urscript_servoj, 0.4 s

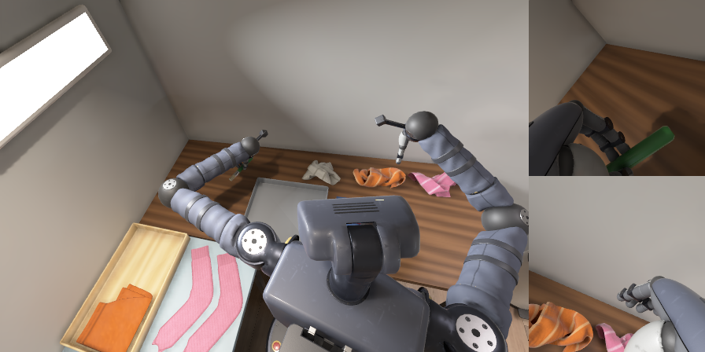R joints 85 16 -59 91 49 -103 58, 600 -35 274, 0 0 -100, 100 0 0, 96, tips 15 -12 123, 21 106 124, 4 106 125, -13 107 122, -28 104 102. L joints 101 86 -107 110 52 -93 104, 435 552 109, 0 1 -100, -18 -98 -1, 11, tips 15 -32 124, 23 -58 126, 6 -58 125, -10 -43 56, -22 -42 51. Torso joints 617. Base. Camera -122 11 972, 49 38 -78, 46 -88 -14
servoj([1.4824, 0.2851, -1.0324, 1.5809, 0.8538, -1.7995, 1.0132]) # right
rq_move(0) # right
set_thumb([0.015, -0.012, 0.123]) # right
set_index([0.021, 0.106, 0.124]) # right
set_middle([0.004, 0.106, 0.125]) # right
set_ring([-0.013, 0.107, 0.122]) # right
set_little([-0.028, 0.104, 0.102]) # right
servoj([1.7575, 1.5086, -1.8738, 1.9140, 0.9056, -1.6160, 1.8158]) # left
rq_move(225) # left
set_thumb([0.015, -0.032, 0.124]) # left
set_index([0.023, -0.058, 0.126]) # left
set_middle([0.006, -0.058, 0.125]) # left
set_ring([-0.010, -0.043, 0.056]) # left
set_little([-0.022, -0.042, 0.051]) # left
set_torso([0.617])
set_base([0.000, 0.000, 0.0000])

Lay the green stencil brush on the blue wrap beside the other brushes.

servoj([1.4786, 0.2865, -1.0331, 1.5831, 0.8515, -1.7972, 1.0140]) # right
servoj([1.7982, 1.4511, -1.9279, 2.1209, 0.8963, -1.6165, 1.8377]) # left
rq_move(255) # left
set_thumb([0.017, -0.048, 0.119]) # left
set_index([0.022, -0.050, 0.123]) # left
set_middle([0.006, -0.050, 0.122]) # left
set_ring([-0.010, -0.043, 0.055]) # left
set_little([-0.021, -0.042, 0.051]) # left
set_torso([0.618])
set_base([0.000, 0.000, 0.0001])
